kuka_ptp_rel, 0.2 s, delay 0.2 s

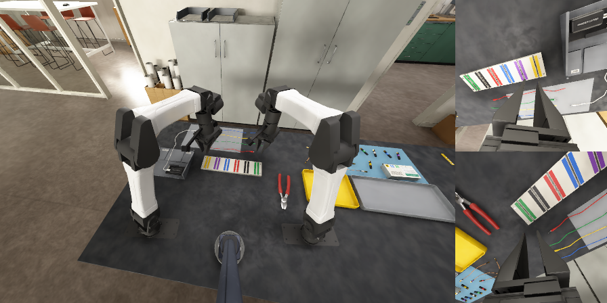R joints 24 23 76 81 89 58, 365 -123 126, -1 1 -100, 56 83 1, 22. L joints 31 21 77 78 88 -4, 350 124 128, 3 -7 -100, 57 82 -4, 22. Camera -83 3 641, 64 3 -76, 4 -100 0

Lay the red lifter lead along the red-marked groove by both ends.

R: PTP_REL {A1 -0.18, A2 4.35, A3 -1.56, A4 -2.87, A5 0.02, A6 12.99}
L: PTP_REL {A1 -2.67, A2 6.28, A3 -3.85, A4 -1.63, A5 0.60, A6 -17.10}
